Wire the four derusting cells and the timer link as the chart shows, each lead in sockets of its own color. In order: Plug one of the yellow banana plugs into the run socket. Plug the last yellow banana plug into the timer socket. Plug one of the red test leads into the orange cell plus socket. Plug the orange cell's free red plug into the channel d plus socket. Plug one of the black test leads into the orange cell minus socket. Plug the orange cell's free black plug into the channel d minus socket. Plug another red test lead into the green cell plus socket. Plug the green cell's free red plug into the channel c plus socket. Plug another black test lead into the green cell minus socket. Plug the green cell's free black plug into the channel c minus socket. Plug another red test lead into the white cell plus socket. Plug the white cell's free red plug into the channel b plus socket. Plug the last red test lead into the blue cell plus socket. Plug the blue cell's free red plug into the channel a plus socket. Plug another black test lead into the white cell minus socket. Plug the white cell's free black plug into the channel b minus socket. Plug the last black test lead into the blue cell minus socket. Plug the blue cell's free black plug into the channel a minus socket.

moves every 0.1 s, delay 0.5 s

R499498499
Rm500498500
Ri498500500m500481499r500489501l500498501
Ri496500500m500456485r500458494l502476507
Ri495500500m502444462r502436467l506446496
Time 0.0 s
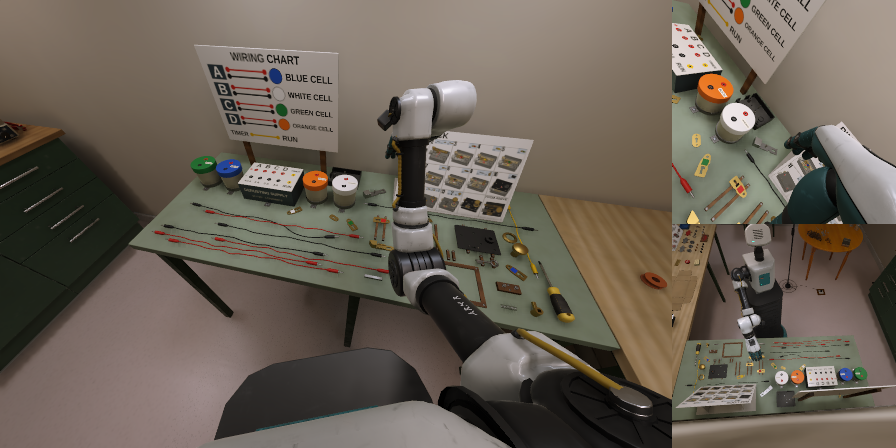C549 R541590377500600500485500599096t515488623i521606624m504606625r487607622l472604602e541603305 E491549

Rm502458456r503448447l507438468
Ri498500500m502481468r502475456l504461454
Rl502488462
Rm500498493
Rm500500495r500501495l501500494
Rr500500498l500500498 B500498501
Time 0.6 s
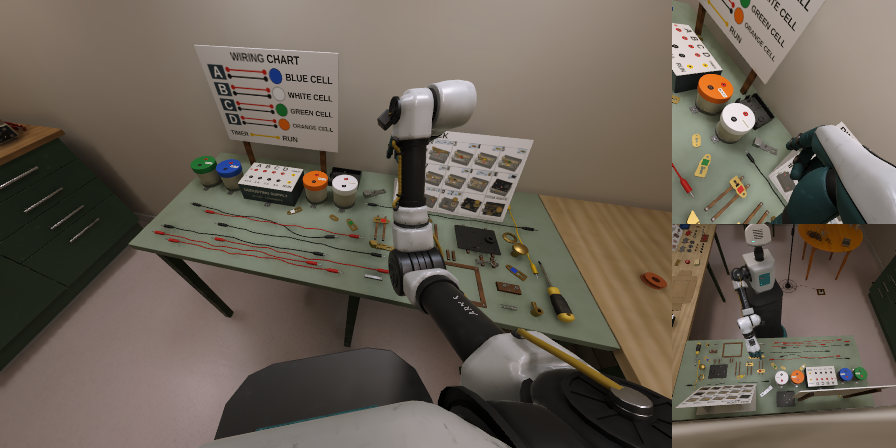C549 R541590377500600500485500599076t515488623i517605624m505553601r488551604l476564606e541603305 E491549

Rr500500498 B499493505
Rr500500498 B497485511
Rr500500498 B496477517
B495469522
Rr500501499 B495463526
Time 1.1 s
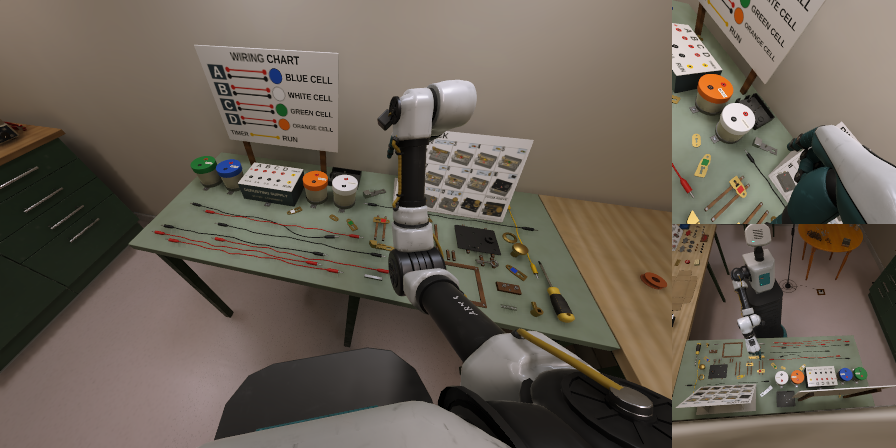C549 R542590377500600500485500599072t515488623i516605624m506543575r490540569l479539560e541603305 E491549

B494458530
B494455532
B493452534
B493450536
B493450536
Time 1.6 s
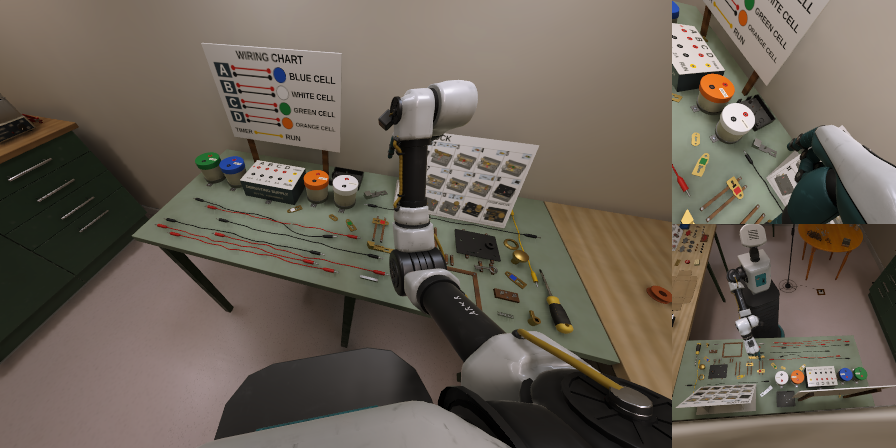C549 R542589377500600500485500599072t515488623i516605624m506544574r490539567l478539560e541603305 E491549

B493450536
B493452534
B494456532
B494460529
B495465525
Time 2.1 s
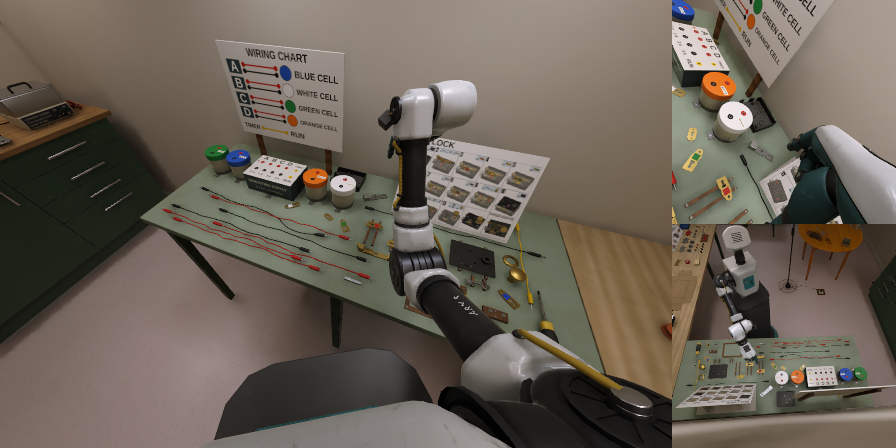C549 R542590377500600500485500599072t515488623i516605624m506544574r490540566l478539560e540603305 E491549

B495471520
B497479515
R498498498 B498487510
B499494505
hold
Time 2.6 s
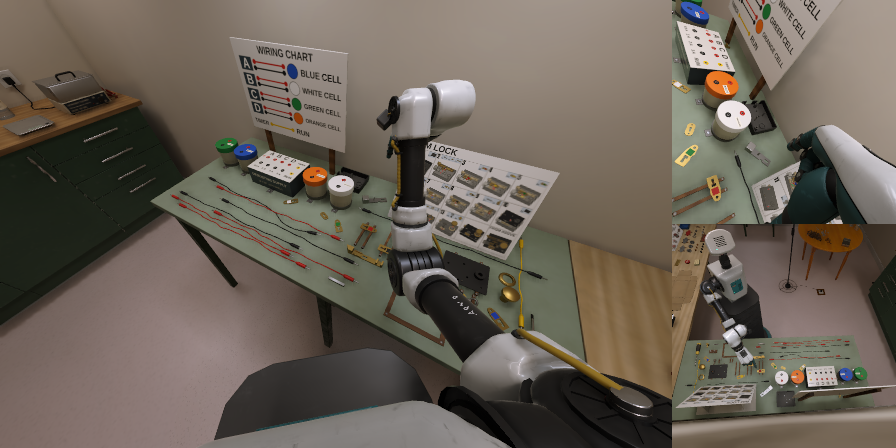C549 R541590377500600500485500599072t515488623i516605624m506544574r490540566l478539560e538603305 E491549

hold
hold
hold
hold
hold
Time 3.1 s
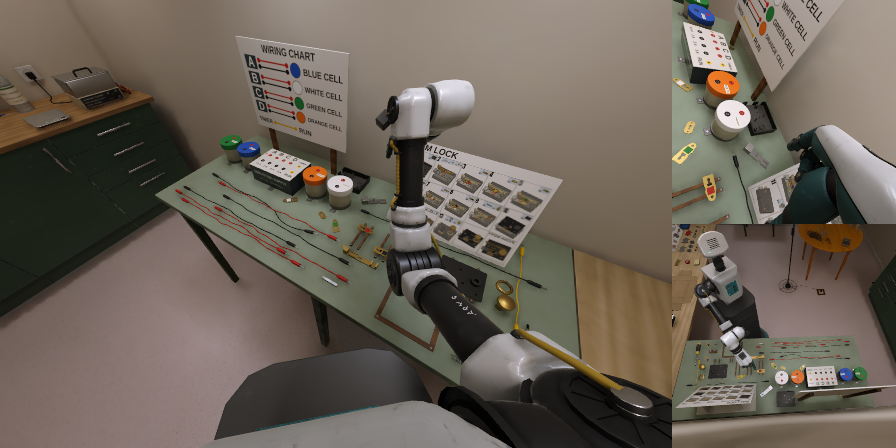C549 R540590377500600500485500599072t515488623i516605624m506544574r490540566l478539560e539603305 E491549

hold
hold
hold
hold
hold
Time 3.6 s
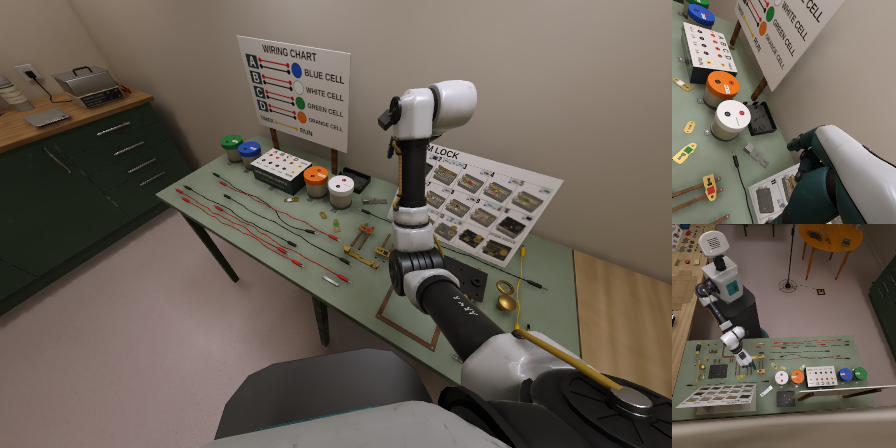C549 R542590377500600500485500599072t515488623i516605624m506544574r490540566l478539560e541603305 E491549

R508502497500504500500t500510501i499490501
R517507495499509499500t500512501i499489501
R528512492499514499500t500513501i500487501
R535514491499517498500t500510497i500487491
R543517488498520498500t500511491i500487486
R550520485497523497500t501513483i501489483
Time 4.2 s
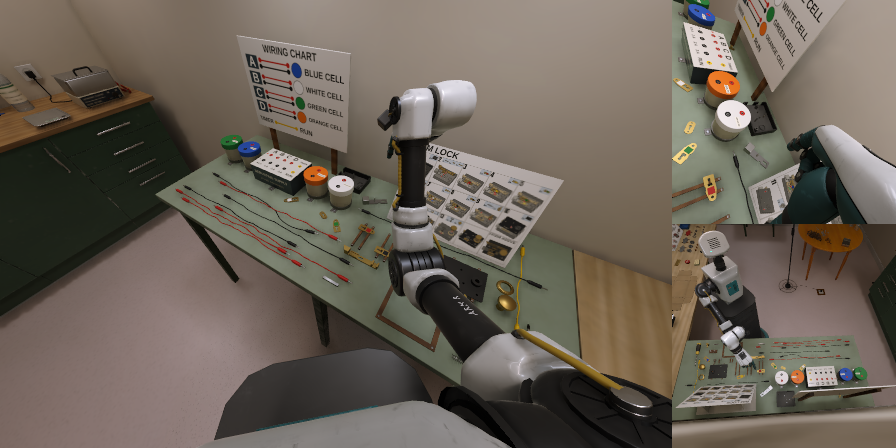C549 R541590377500600500485500599072t515488623i516605624m506544574r490540566l478539560e541603305 E491549

R556522482497527496500t500510485i501492490
R560524480496529495500t500505491i501496495
R562525477496530494500t500504496i501497499
R563525476495531494500t500501500i500498499
R563524474496531494500t500506499i501493499m500500498r500500498l501500498
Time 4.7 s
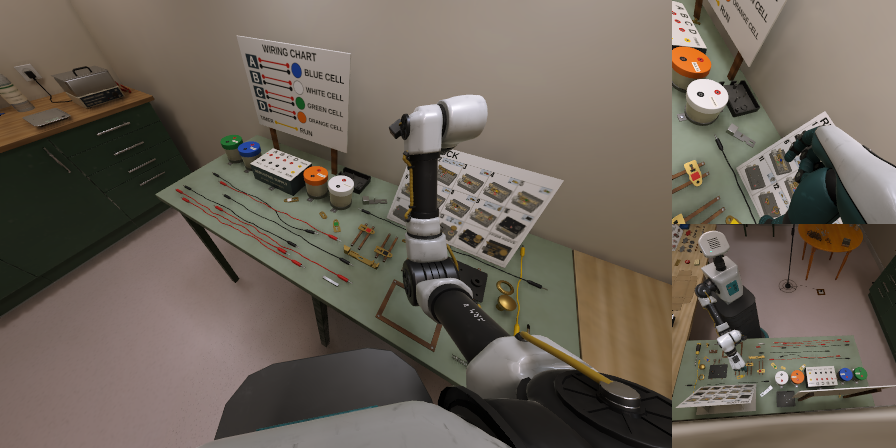C549 R555596374501600498508502600042t515506622i515583618m506544574r490540566l478539560e550608301 E491549

R563524473496531493500t500502500i500498500m501500500r501500500l501500500
R563524472497530492500i500501501r500500501
R562523472497529492500t500499500m500500501r500500501l500500501
R562523472498528492500t500499500
R563524472499526492500i500501500
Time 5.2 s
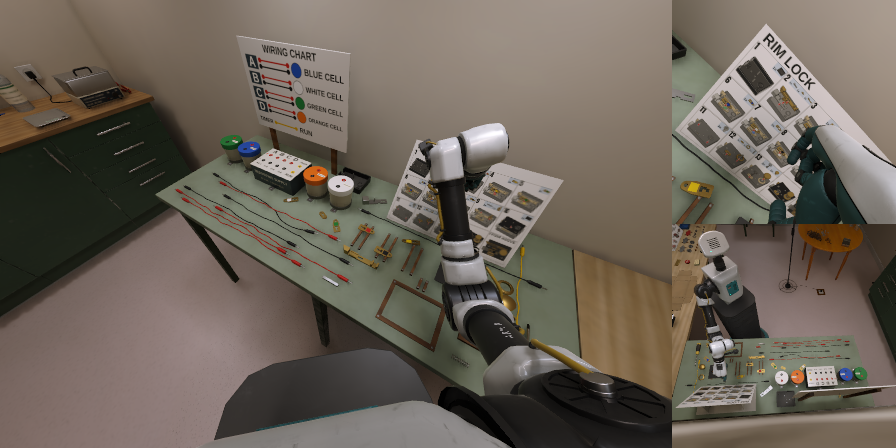C549 R584608364506599490552506585027t516518607i517575607m506544574r490540566l478539560e570613290 E491549

R563525472500523492500
R562526474501519492500
R562529479501511494500
R562532486501502497500
R560535495504493500500
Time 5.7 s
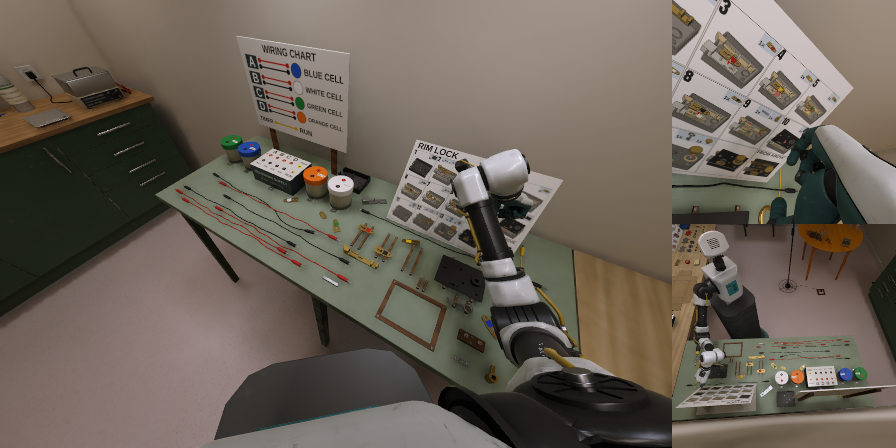C549 R614620351509598481587502550025t516519607i517574608m506544574r490540566l479539560e589610277 E491549

R554537503509489503500
R543535509517491507500
R533530514523497510500
R521522515525503511500
R513515514524507511500
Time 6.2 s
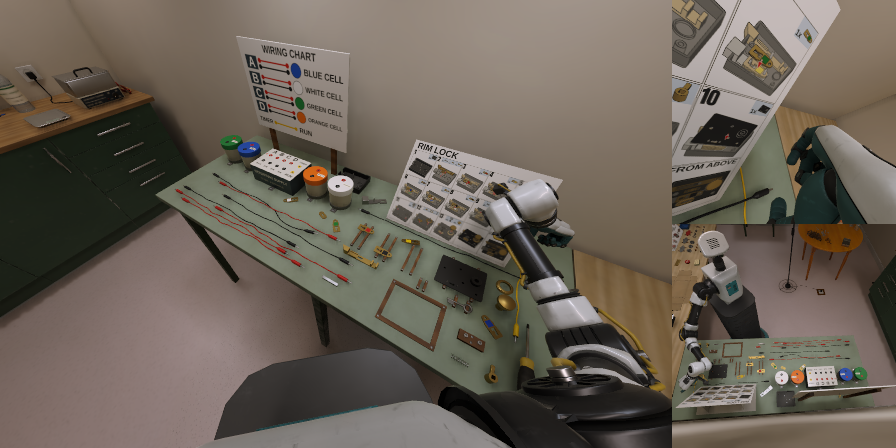C549 R645635340514597478596492526025t516519607i517575608m506544574r490540566l479539560e605602265 E491549

R507510511520507510500
R504506508516506508500
R501502505509504505500
hold
R498498500
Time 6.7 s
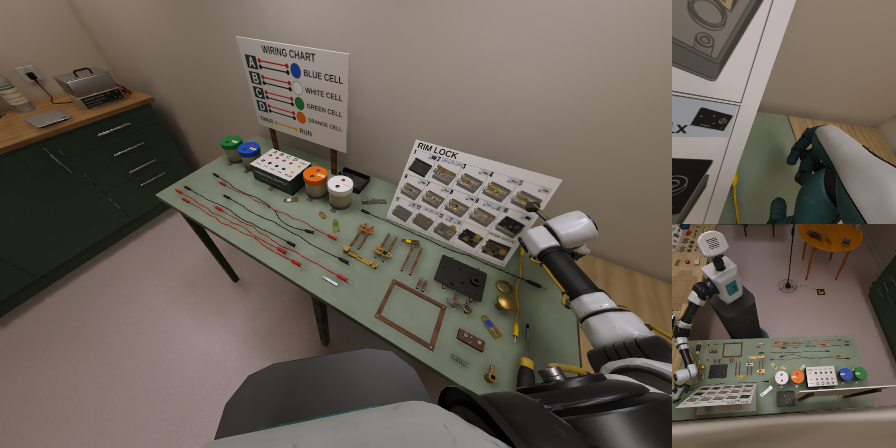C549 R665651345504600505595495532025t516519607i517575608m506544574r490540566l479539560e611596258 E491549

hold
hold
R494506506502501500500t500502499i500498499
R489515512503503500500t501508498i501491497m500500498r500500498l500500498
R484521517504503500500t500503499i500496499m500500499r500500499l500500499
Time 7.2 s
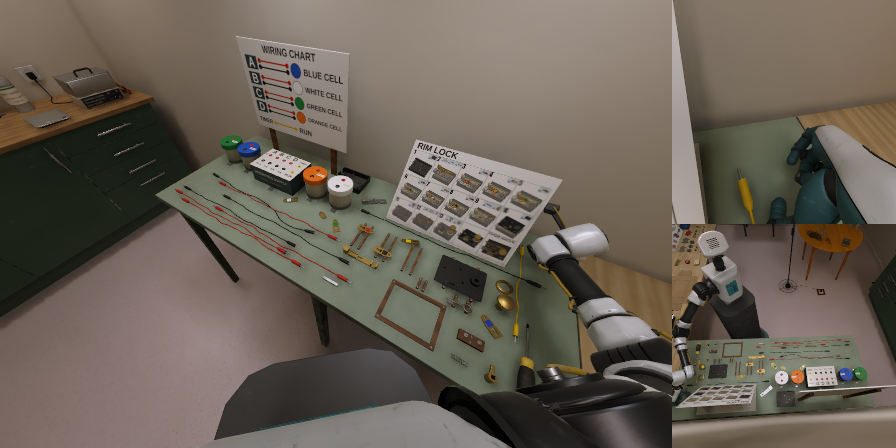C549 R667654350494596527597500523025t516519607i517575608m506544574r490540566l479539560e611596258 E491549

R484520517504503500500t501510498i501491498m500500498r500500498l500500498
R488517511t500498501i499503502m500500501r500500501l500500501
R494515504
R498509500m500500502
R499505499
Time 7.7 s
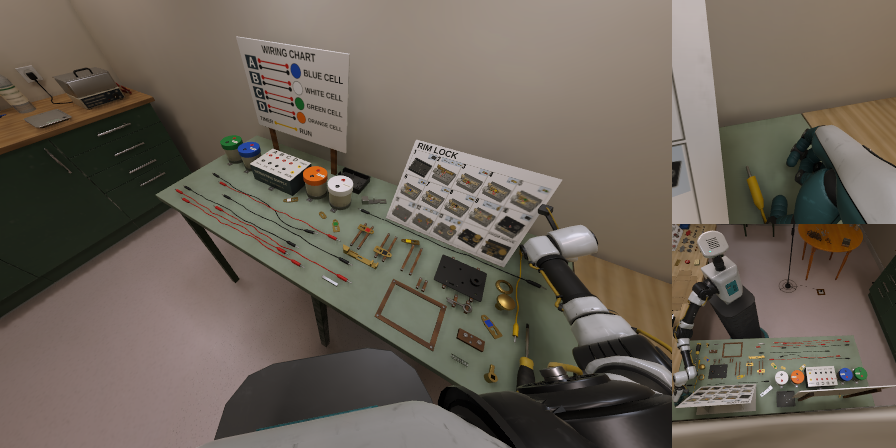C549 R665658353494595529598500520019t517523605i517570606m506544573r490540565l479539559e608599260 E491549

hold
hold
hold
hold
Rt501504500i501495500
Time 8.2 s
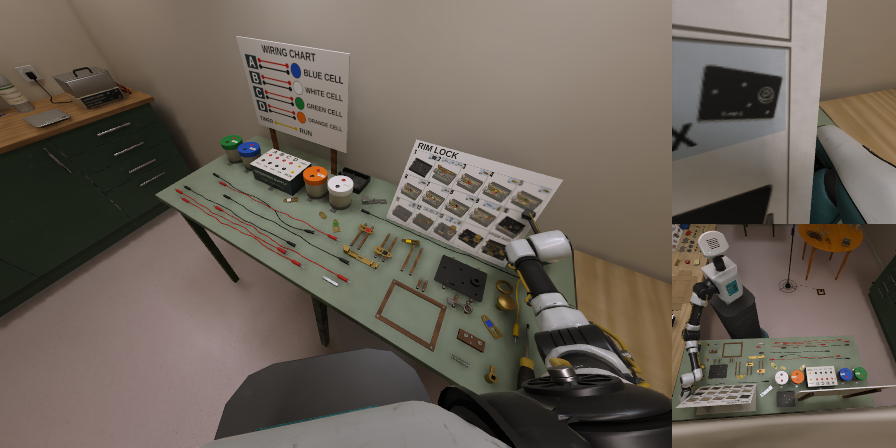C549 R662666357494595532598500518020t517523606i517571608m506544574r490540566l478539559e600606266 E491549

hold
Ri501495500
R499499499t500503500i500495500
Ri500495500
Rt500502500i501495500
Rt500503500i501495500
Rt500504500i501495500
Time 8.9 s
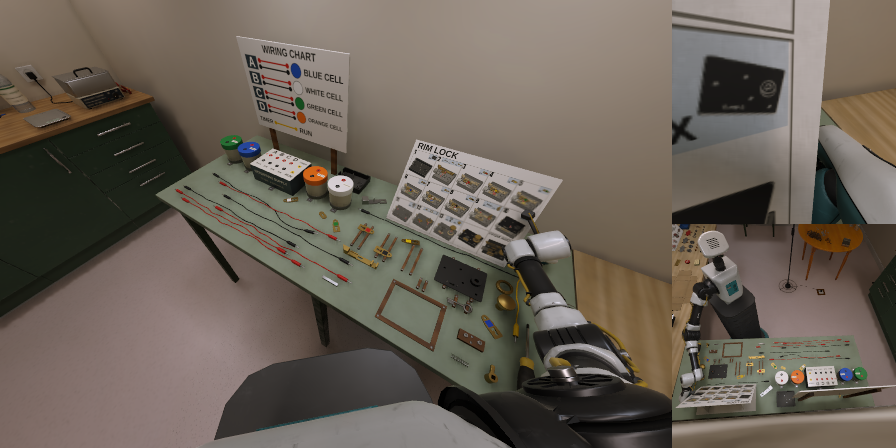C549 R662666357494595532598500519015t517525606i518567608m506544574r490540566l478539559e600606267 E491549

Ri500495500
Rt500504500i500495500
Rt500502500i500498499
Rt500508496i501493495m500500497r500500498l501500498
Rt501513493i503488491r500500497
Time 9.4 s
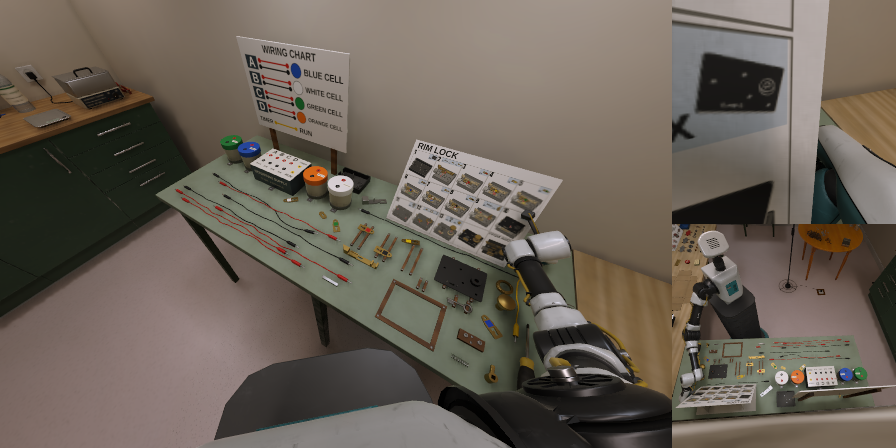C549 R662666357494595532598500518009t518529606i518561608m506544574r490540566l478539559e600606267 E491549

Rt501513494m500500497l501501497
Rt501508498i501491497m500500497r500500497
R499493499t501504500i501494499m500500497r500500497l501500498
R499489499t501504499i501494498m500500497l500500498
R501486497m500500497r500500497l500500498
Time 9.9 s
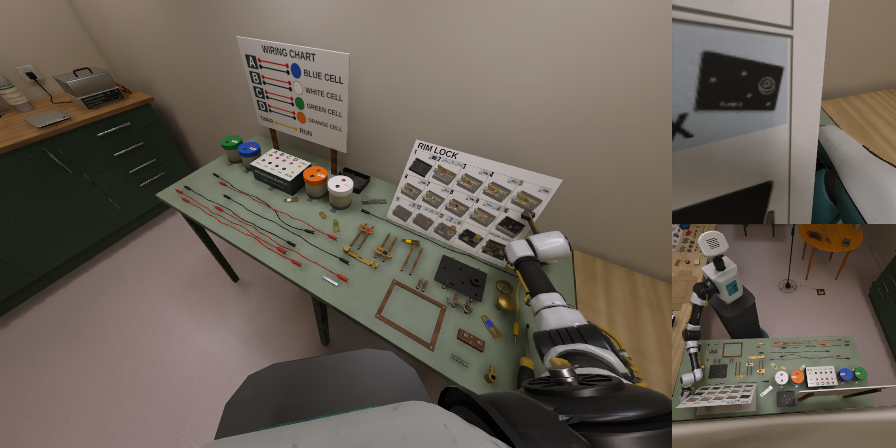C549 R662666357494595532598500518002t518533605i519556606m506544573r490540565l479539559e600606267 E491549

R503484495t501505497i501493496m500500497l500500498
R505481492
R505480491m500500497r500501498l500501498
R503485493
hold
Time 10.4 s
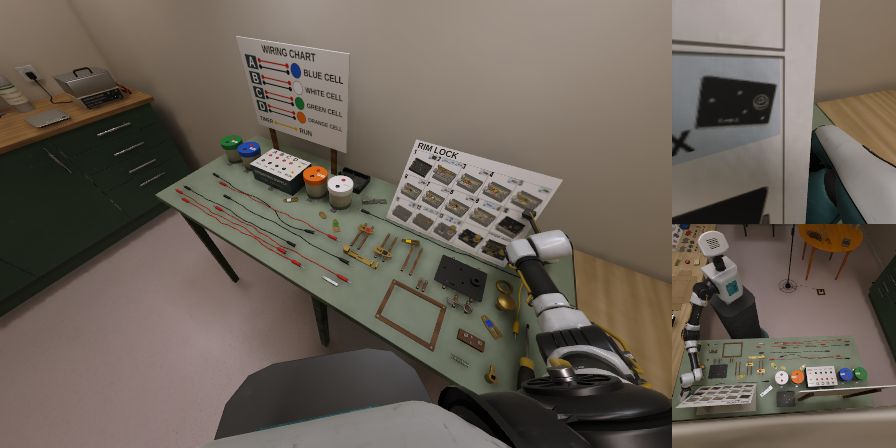C549 R662665357494595532598500518000t517535606i519556608m506544568r490540561l479540555e601606266 E491549

Rm500501498r499501498l500501499
hold
hold
Rr500502499l500500499
R499497499
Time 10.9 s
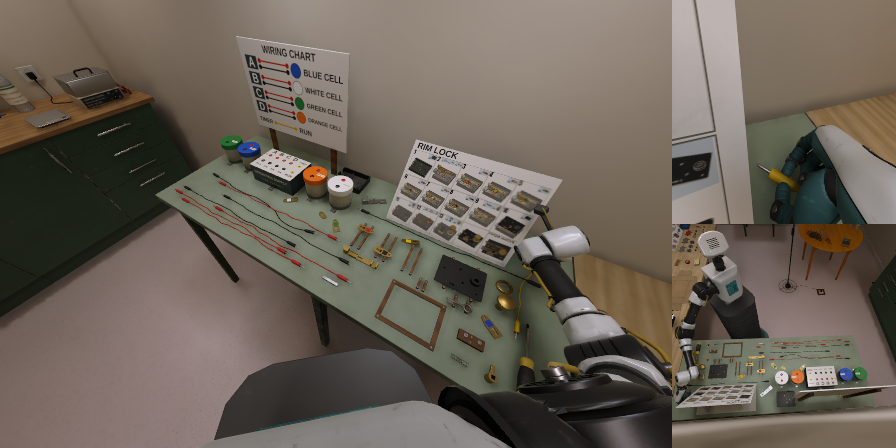C549 R664658354494595532598500518000t517535606i519556608m506544564r490541558l479541552e607601260 E491549

R498496499
R498496498
hold
hold
hold
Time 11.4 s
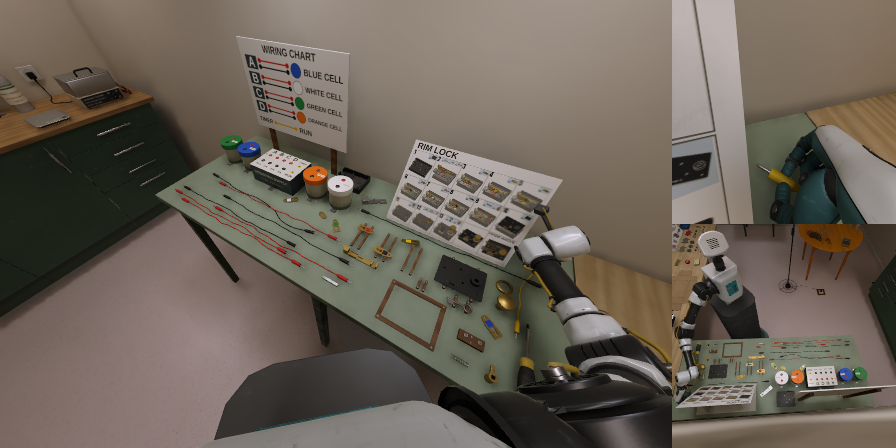C549 R664658354494595532598500518001t517535606i519556608m506545562r490542556l478542551e607601260 E491549

R500493499498497496500
R501488498495492491500
R502482497491488487500
R502479497488485484500
R503470498485483480500
R502463498483483476500
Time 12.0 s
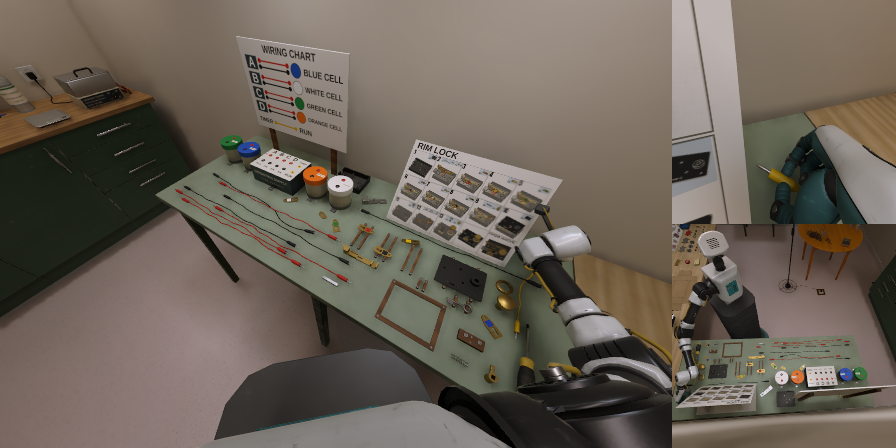C549 R664657354494595532598500518001t517535606i519556608m506545562r490543556l478542551e608601259 E491549

R501453500485489475500
R499446502489497477500
R498442503495506481500t502506497i502492495
R497441503500510484500t502507496i502491494
R496442502504511486500t502509495i502489493
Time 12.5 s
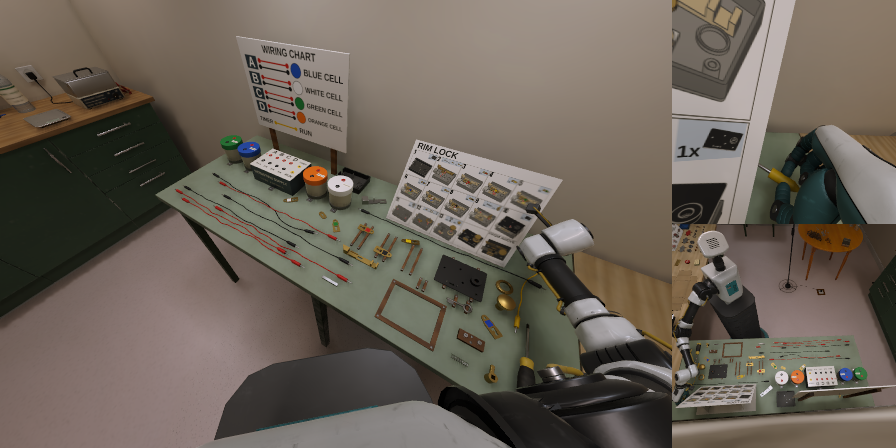C549 R666650352510598518591483538001t517535606i519556608m506545562r490543556l478542551e610598257 E491549

R495442501505510486500t502511494i502488492
R495442501506509486500t502512494i502487492
R493442501506507486500t502513493i499486490
R491442499506506487500
R487442497506505488500i503486491
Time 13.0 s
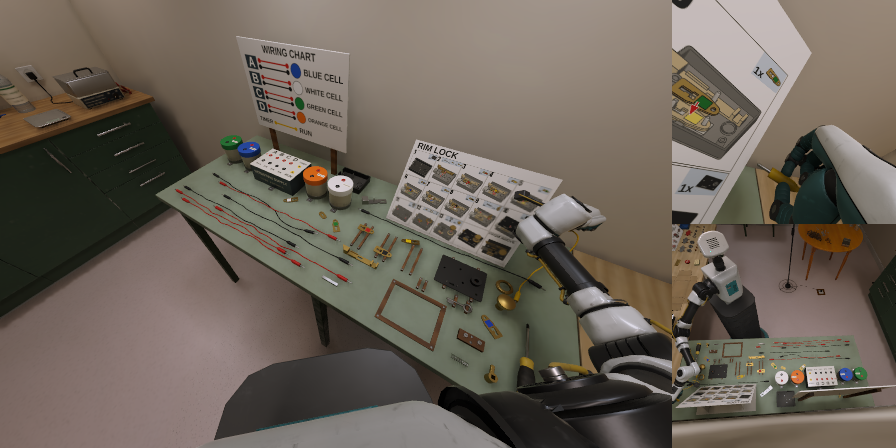C549 R667625353543590503580460545001t518535606i519556607m506545562r490543556l478542551e611595260 E491549

R483445495507506490500
R478447492508506491500
R471451489509504492500
R463457487509502493500t502512494i502487492
R456464486509499494500t503513494i503487492
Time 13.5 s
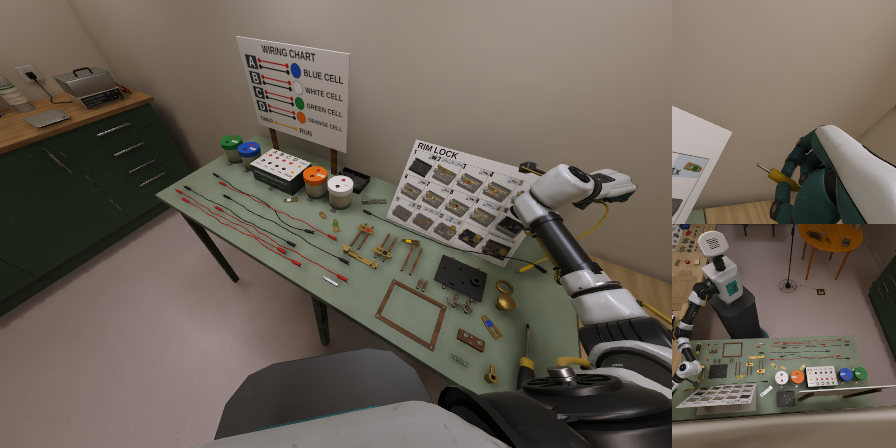C549 R666597353563578504574439530000t518535605i519555607m506545562r490543556l478542551e610594265 E491549

R451472486508496496500t503513493i503486491
R447480488508492498500
R445486489507489499500i503486491
R448490492506487501500
R453493494504485502500
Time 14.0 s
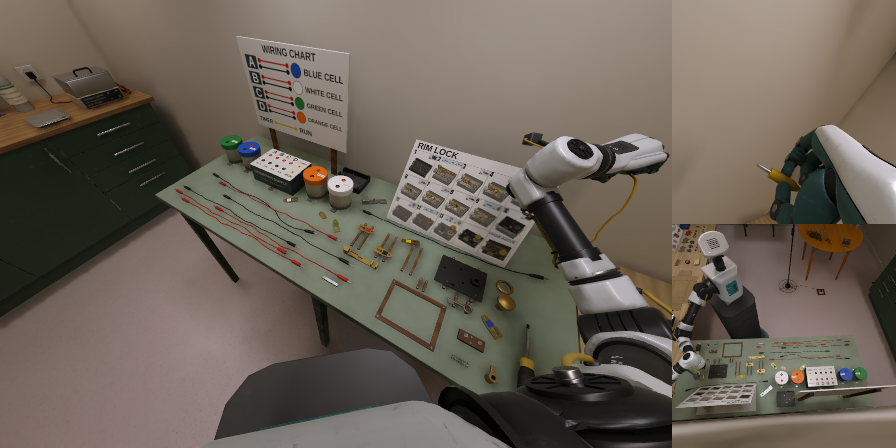C549 R655573349574567509566426516000t518535605i519555607m506545562r490543556l478542551e610592268 E491549

R459496497503486502500
R465496497503487502500
R472496498503490502500t502512494i503488492
R478496498502492501500t501507497i501492495l500501500
R486498499t501504498i501494497
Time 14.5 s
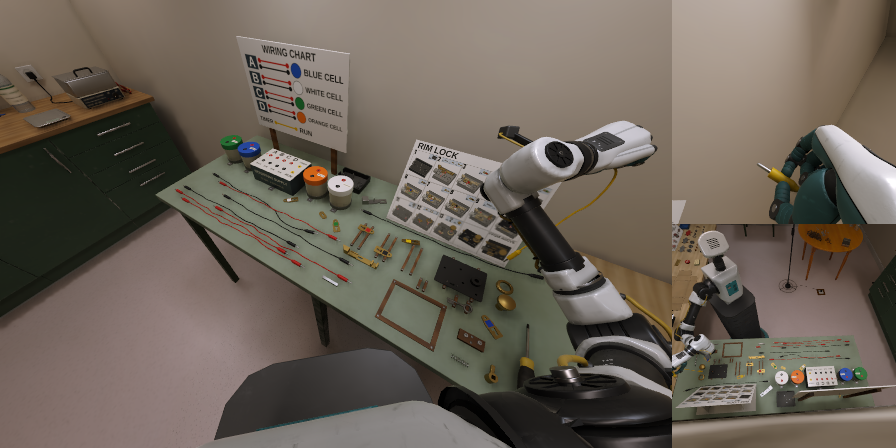C549 R631564345574562527561422514000t518535605i519555607m506545562r490543556l478542551e608597267 E491549

R493498500500498500500
hold
hold
hold
hold
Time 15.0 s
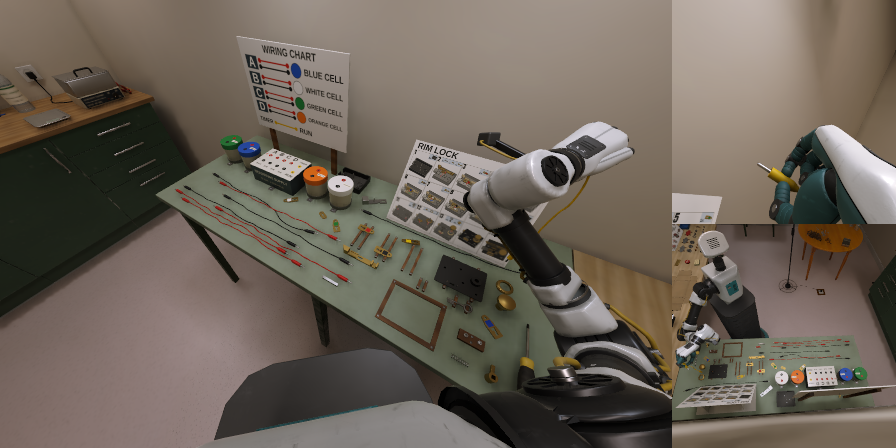C549 R616562344565562543560423521000t518535605i519555607m506545562r490543556l478542551e605601266 E491549

hold
R496498501
R496499502
hold
R497499501
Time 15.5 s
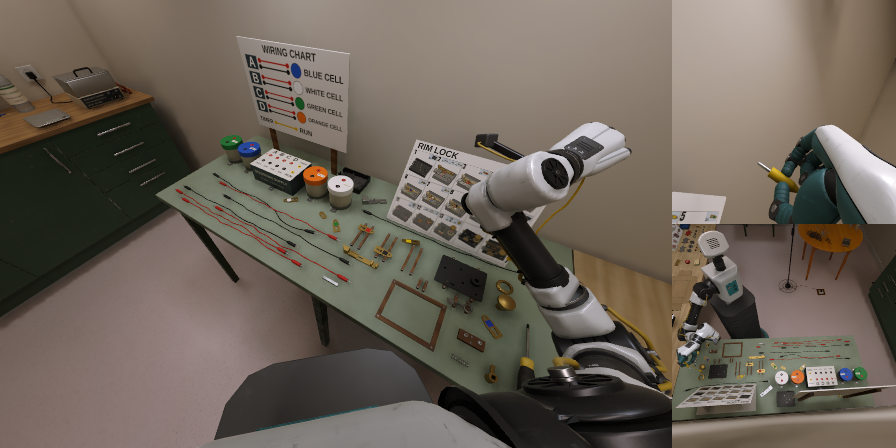C549 R615562343564563544560423523001t518535606i519556608m506545562r490543556l478542551e605601266 E491549

hold
hold
hold
hold
hold
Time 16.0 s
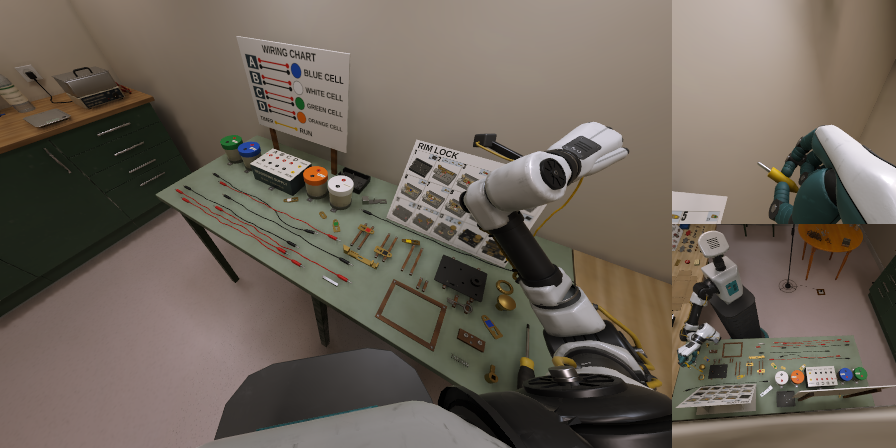C549 R614562344564563544560423523001t518535606i519556608m506545562r490543556l478542551e603603267 E491549

B501502500
B504510501
B509521503
B514532505
B518542506
B521550507
B524557507
